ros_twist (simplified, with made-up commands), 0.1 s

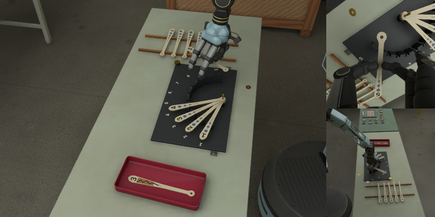R 591 -201 101, 12 10 -99, 78 61 15, 5, tips 0 -17 158, 30 101 174, 0 12 161, -30 94 176. Camera 855 937 1008, -3 -70 -71, -100 8 -4

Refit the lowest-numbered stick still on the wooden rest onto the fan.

twist: {linear: {x: 0.061, y: 0.176, z: -0.001}, angular: {x: 0.02, y: 0.00, z: 0.71}}
gripper: {position: 0.000}
thumb: {thumb_x: 0.000, thumb_y: 0.000, thumb_z: 0.000}
index: {index_x: 0.000, index_y: 0.000, index_z: 0.000}
middle: {middle_x: 0.000, middle_y: 0.000, middle_z: 0.000}
ring: {ring_x: 0.000, ring_y: 0.000, ring_z: 0.000}
